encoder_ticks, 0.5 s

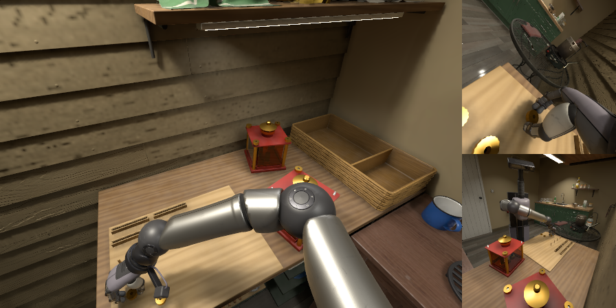R joints 99 -1 68 94 -66 -32 -25, 333 233 25, -1 0 -100, -26 97 0, 26, tips 13 20 105, 20 58 106, 6 59 105, -8 34 55. Torso joints 736. Base. Camera 138 -2 592, 79 -2 -61, -2 -100 0
3172,2040,2817,3115,1299,1684,1767,26,13,20,105,20,58,106,6,59,105,-8,34,55,736,0,0,2048

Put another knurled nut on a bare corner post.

3169,2040,2815,3113,1298,1686,1764,18,13,21,105,20,53,105,6,51,105,-8,34,55,736,0,0,2048
